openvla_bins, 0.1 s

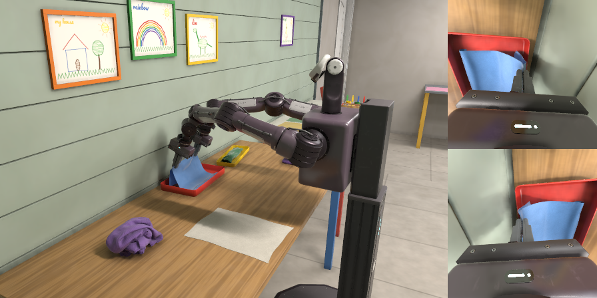R -149 22 1868, -34 84 43, 84 47 -25, 2. L -228 75 1701, -35 83 43, -84 -48 25, 2. Base. Camera 1486, 0 -95 -31

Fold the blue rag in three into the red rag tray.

129 128 128 128 128 128 9 128 128 128 128 128 128 8 128 128 128
